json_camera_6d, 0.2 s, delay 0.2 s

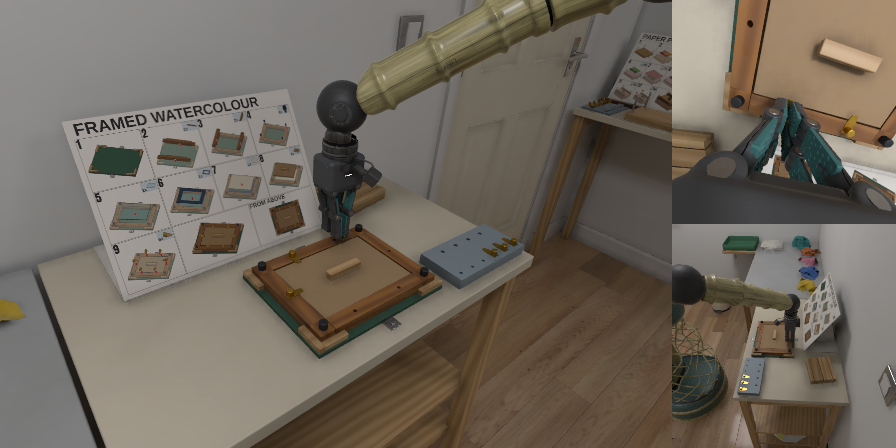R -1 2 863, -5 85 52, -78 29 -55, 5. Camera 1316, 5 -85 -52
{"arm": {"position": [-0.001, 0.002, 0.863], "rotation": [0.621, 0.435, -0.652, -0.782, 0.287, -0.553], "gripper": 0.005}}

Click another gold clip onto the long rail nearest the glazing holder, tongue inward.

{"arm": {"position": [-0.004, 0.022, 0.873], "rotation": [0.621, 0.434, -0.652, -0.782, 0.288, -0.553], "gripper": 0.005}}
